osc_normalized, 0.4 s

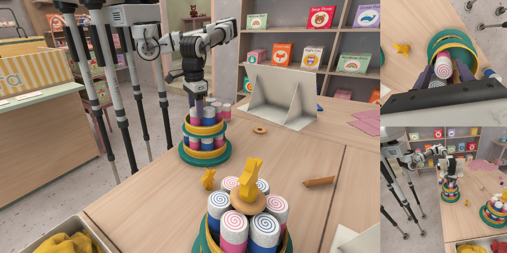R 602 -125 963, 0 0 -100, -87 48 0, 59. Base. Camera 1026 -643 1274, -58 66 -49, 77 63 -6

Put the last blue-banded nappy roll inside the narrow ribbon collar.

[-0.003, 0.003, 0.103, 0.000, 0.000, 0.000, -0.09, 0.000, 0.000, 0.000]
